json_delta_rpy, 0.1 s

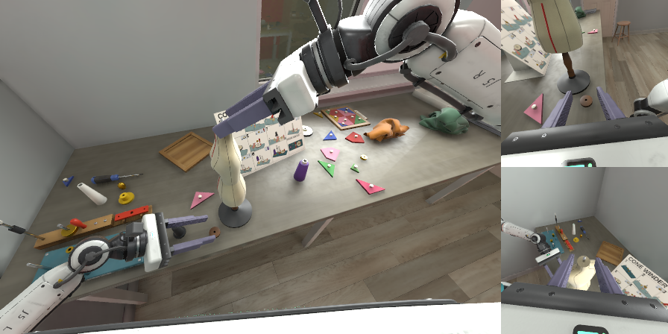R 430 22 1166, 27 74 -61, 94 -35 0, 51. L 352 118 838, 35 -78 -53, -91 -41 0, 60. Base. Camera 148 -5 1352, 66 -4 -75, -6 -100 0

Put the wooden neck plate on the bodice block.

{"right": {"position": {"x": 4.6, "y": -16.3, "z": 12.1}, "rotation": {"roll": -0.1, "pitch": 0.0, "yaw": -2.5}, "grip": 0.71}}
